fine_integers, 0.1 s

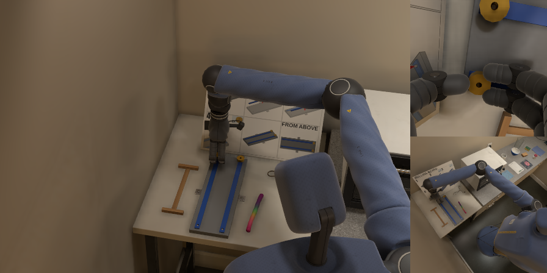R 924 81 26, 1 0 -100, -98 22 -1, 14, tips 0 -21 158, 15 14 159, -15 16 160. Base. Camera -790 327 1527, 77 -9 -63, -12 -99 0
92359,8119,2614,-19580,24475,-73,1369,0,-2147,15815,1517,1391,15920,-1517,1553,16017,0,0,0

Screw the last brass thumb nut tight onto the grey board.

92328,8202,2588,-13580,28267,-76,36,0,-1581,15536,1517,980,15721,-1517,869,15704,3,6,-1
